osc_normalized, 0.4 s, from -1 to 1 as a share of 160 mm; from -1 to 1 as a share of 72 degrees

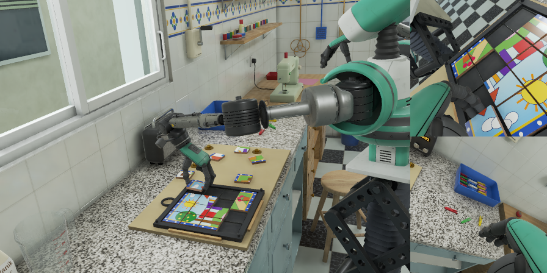R 296 -280 332, 0 -1 -100, 100 0 0, 96, tips 15 -12 123, 21 106 124, 4 106 125, -13 107 122, -28 104 102. L 464 391 50, 9 3 -100, 93 36 9, 51, tips 15 -14 124, 24 -80 125, 7 -80 126, -10 -42 58, -22 -42 52. Base. Camera -341 1153 638, 66 -67 -36, -73 -68 -8

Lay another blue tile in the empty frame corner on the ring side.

[0.000, 0.000, 0.000, 0.000, 0.000, 0.000, -1.00, 0.000, 0.000, 0.000, 0.000, 0.000, 0.000, 0.000, 0.000, 0.000, 0.000, 0.000, 0.000, 0.000, 0.000, 0.000, 0.008, -0.006, -0.036, -0.002, 0.001, -0.010, 0.24, 0.000, 0.000, 0.000, 0.000, 0.000, 0.000, 0.000, 0.000, 0.000, 0.000, 0.000, 0.000, 0.000, 0.000, 0.000, 0.000, 0.000, 0.000]
